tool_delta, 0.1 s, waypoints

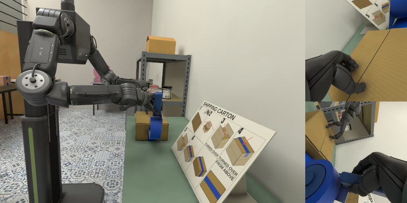R 33 188 753, 67 70 24, 15 -45 88, 17, tips 9 16 105, 17 45 103, 4 47 103, -10 46 100, -22 40 89. L 5 288 1046, -2 100 -8, -94 1 33, 39, tips 13 -17 104, 17 -69 105, 4 -69 104, -10 -71 102, -23 -73 92. Base. Camera 1165, 1 20 98, 100 -6 0

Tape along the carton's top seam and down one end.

R501503499499500514485t507534489i500498499m500494497r500498499l503495497 L499502507499500500508t499508501i500501500m499500501r500499500l500499500 B500500500
